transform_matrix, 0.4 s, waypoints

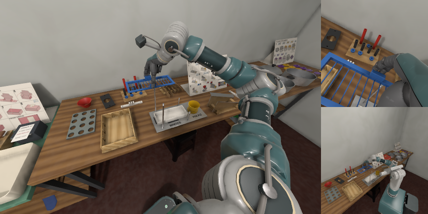R 522 -271 352, 6 25 -97, 97 -25 0, 86, tips 15 -5 125, 24 97 126, 6 97 126, -10 43 56, -22 42 51. Base. Head -35 45. Camera 119 -52 625, 58 -40 -71, -57 -82 0
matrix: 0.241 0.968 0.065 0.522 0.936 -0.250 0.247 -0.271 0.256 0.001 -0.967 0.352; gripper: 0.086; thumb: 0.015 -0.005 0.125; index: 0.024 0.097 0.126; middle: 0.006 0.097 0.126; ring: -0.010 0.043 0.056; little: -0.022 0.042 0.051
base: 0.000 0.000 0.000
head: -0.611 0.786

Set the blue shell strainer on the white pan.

matrix: 0.258 0.963 0.073 0.501 0.932 -0.268 0.246 -0.372 0.256 0.005 -0.967 0.345; gripper: 0.072; thumb: 0.017 0.038 0.125; index: 0.023 0.075 0.128; middle: 0.006 0.074 0.124; ring: -0.011 0.043 0.056
head: -0.600 0.786
